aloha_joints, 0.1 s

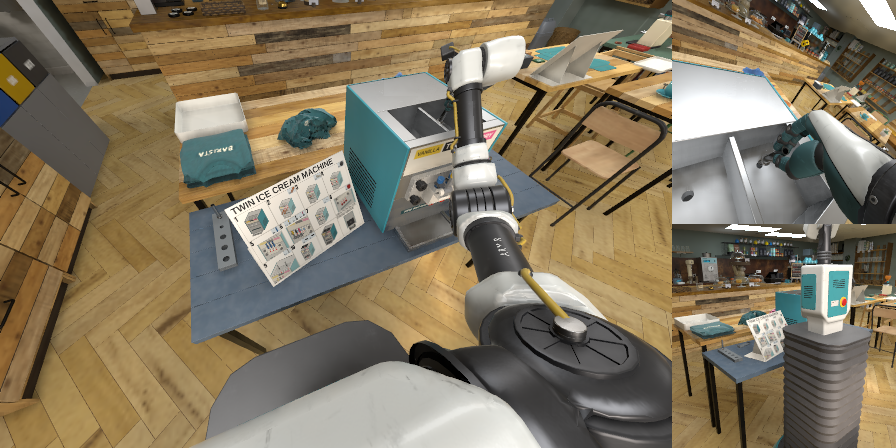R joints 55 38 71 12 -77 29, 607 -592 1125, 29 -2 -96, 69 -69 23, 4, tips 16 37 124, 24 55 126, 6 57 125, -10 43 56, -22 42 51. Torso joints 358. Base. Head -20 52. Camera 77 -32 1451, 56 -21 -80, -34 -94 1
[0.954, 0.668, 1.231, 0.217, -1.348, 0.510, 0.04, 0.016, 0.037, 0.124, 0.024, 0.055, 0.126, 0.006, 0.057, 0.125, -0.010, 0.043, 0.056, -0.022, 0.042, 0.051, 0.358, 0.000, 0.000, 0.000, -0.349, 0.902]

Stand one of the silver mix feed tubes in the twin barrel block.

[0.938, 0.671, 1.232, 0.229, -1.327, 0.510, 0.00, 0.017, 0.049, 0.121, 0.022, 0.049, 0.123, 0.006, 0.051, 0.123, -0.010, 0.043, 0.056, -0.022, 0.042, 0.051, 0.358, 0.000, 0.000, 0.000, -0.350, 0.902]
